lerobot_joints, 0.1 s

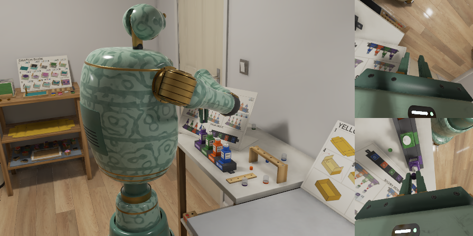R joints 70 -5 -72 76 104 -127 45, 437 84 147, 1 1 -100, -96 27 0, 13. L joints 80 72 -81 109 117 -104 77, 420 379 177, 0 -1 -100, -14 99 -1, 24. Torso joints 376. Base. Camera -541 -1064 691, 55 77 -33, 81 -59 -3
{"right_j1.pos": 69.7, "right_j2.pos": -5.4, "right_j3.pos": -72.2, "right_j4.pos": 76.3, "right_j5.pos": 104.4, "right_j6.pos": -126.5, "right_j7.pos": 44.7, "right_grip.pos": 12, "left_j1.pos": 79.6, "left_j2.pos": 72.2, "left_j3.pos": -80.8, "left_j4.pos": 109.2, "left_j5.pos": 116.8, "left_j6.pos": -103.7, "left_j7.pos": 77.5, "left_grip.pos": 22, "t1.pos": 376.3, "forward.pos": 0.0, "left.pos": 0.0, "turn_left.pos": 0.0}

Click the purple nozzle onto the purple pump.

{"right_j1.pos": 69.0, "right_j2.pos": -5.0, "right_j3.pos": -72.5, "right_j4.pos": 76.9, "right_j5.pos": 103.6, "right_j6.pos": -126.1, "right_j7.pos": 44.7, "right_grip.pos": 0, "left_j1.pos": 79.6, "left_j2.pos": 72.2, "left_j3.pos": -80.8, "left_j4.pos": 109.2, "left_j5.pos": 116.8, "left_j6.pos": -103.8, "left_j7.pos": 77.5, "left_grip.pos": 22, "t1.pos": 376.3, "forward.pos": 0.0, "left.pos": -0.1, "turn_left.pos": 0.0}
